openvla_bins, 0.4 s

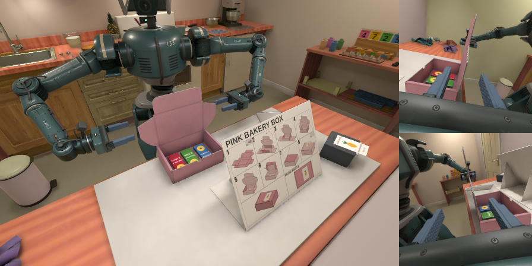R -269 -8 724, 87 -32 38, 49 52 -69, 85. L 94 -124 868, -87 32 -38, -49 -53 69, 54. Base. Camera 1426, -1 -79 -61

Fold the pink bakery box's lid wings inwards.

179 105 157 128 128 128 198 73 148 102 128 128 128 92 128 128 128
